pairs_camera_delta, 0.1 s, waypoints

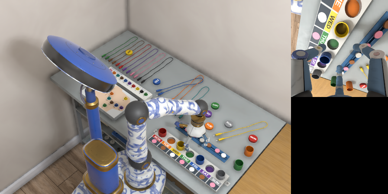R 236 226 1729, -2 71 70, 68 -50 53, 79, tips 0 -47 146, 41 24 146, -42 24 147. Base. Camera 1487, 2 -69 -73

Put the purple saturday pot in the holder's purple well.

position x=-65 y=-59 z=+55 rotation rx=+0.1 ry=+0.4 rz=-0.3 grip=+1 thumb thumb_x=+0 thumb_y=+0 thumb_z=+0 index index_x=+0 index_y=+0 index_z=+0 middle middle_x=+0 middle_y=+0 middle_z=+0 | base forward=+0 left=-1 turn_left=+0.0
